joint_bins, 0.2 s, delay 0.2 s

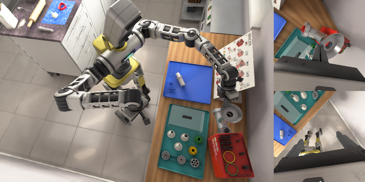R joints 149 42 -125 94 -49 97 -138, 404 -230 1260, 0 0 -100, 0 -100 0, 110. L joints 102 18 -102 40 -73 65 81, 694 161 1118, 41 -23 -88, 77 -43 47, 2. Torso joints 473. Base. Camera 627 -367 2076, -35 25 -90, 73 68 -9

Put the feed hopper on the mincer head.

128 128 128 128 128 128 128 255 127 131 129 132 129 125 129 0 128 128 128 128
